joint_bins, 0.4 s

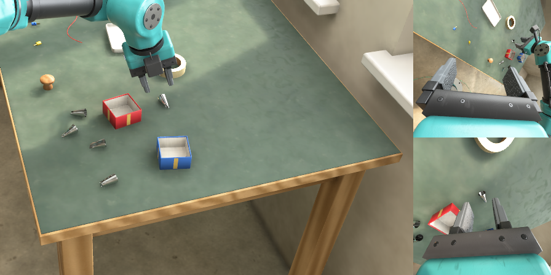R joints -21 71 46 -26 55 128, 862 14 66, 29 6 -96, 95 -13 28, 40. L joints -3 7 126 -42 13 -116, 563 307 257, 61 -15 -78, 36 -83 44, 94. Camera 486 -910 837, 36 64 -68, 91 -39 11

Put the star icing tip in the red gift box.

127 128 138 110 118 114 108 128 128 128 128 128 128 255
